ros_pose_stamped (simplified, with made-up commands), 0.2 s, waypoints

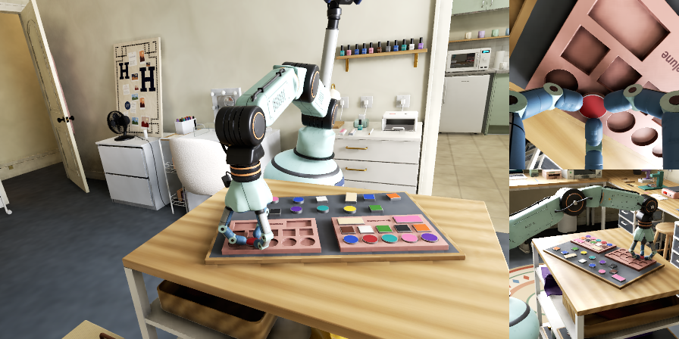R 5 -689 24, 0 1 -100, 88 48 0, 24, tips 0 -21 133, 17 10 132, -17 9 133. Base. Camera 287 -1187 384, -44 84 -33, 89 44 -9
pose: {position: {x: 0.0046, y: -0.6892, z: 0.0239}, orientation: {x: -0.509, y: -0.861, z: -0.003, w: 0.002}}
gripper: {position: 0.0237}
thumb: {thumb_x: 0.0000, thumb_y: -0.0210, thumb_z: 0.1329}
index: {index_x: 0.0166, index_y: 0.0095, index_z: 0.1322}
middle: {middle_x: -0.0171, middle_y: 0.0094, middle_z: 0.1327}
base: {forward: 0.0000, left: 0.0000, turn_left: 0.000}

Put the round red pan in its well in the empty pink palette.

pose: {position: {x: 0.0046, y: -0.6893, z: 0.0250}, orientation: {x: -0.509, y: -0.861, z: -0.003, w: 0.002}}
gripper: {position: 0.0236}
thumb: {thumb_x: 0.0000, thumb_y: -0.0220, thumb_z: 0.1324}
index: {index_x: 0.0181, index_y: 0.0100, index_z: 0.1322}
middle: {middle_x: -0.0176, middle_y: 0.0099, middle_z: 0.1327}
base: {forward: 0.0000, left: 0.0001, turn_left: 0.000}
